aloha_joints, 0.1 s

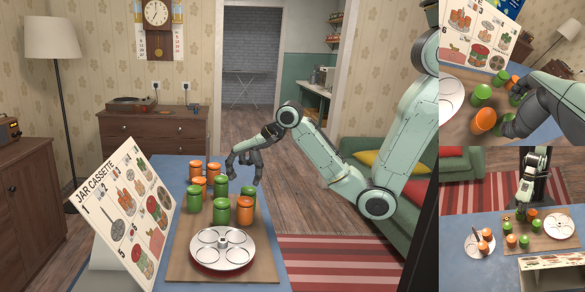R joints 20 5 132 -6 -99 8, 512 -160 153, 1 2 -100, 86 -52 0, 66, tips 19 14 149, 31 98 150, 8 99 150, -13 48 79. Torso joints 664. Base. Camera 599 692 563, 0 -94 -33, -100 -1 2
[0.356, 0.081, 2.297, -0.096, -1.734, 0.146, 0.57, 0.019, 0.014, 0.149, 0.031, 0.098, 0.150, 0.008, 0.099, 0.150, -0.013, 0.048, 0.079, 0.664, 0.000, 0.000, 0.000]

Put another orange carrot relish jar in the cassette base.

[0.260, 0.005, 2.314, -0.175, -1.684, 0.335, 0.57, 0.019, 0.014, 0.149, 0.031, 0.098, 0.150, 0.009, 0.099, 0.150, -0.013, 0.048, 0.079, 0.664, 0.000, 0.000, 0.000]
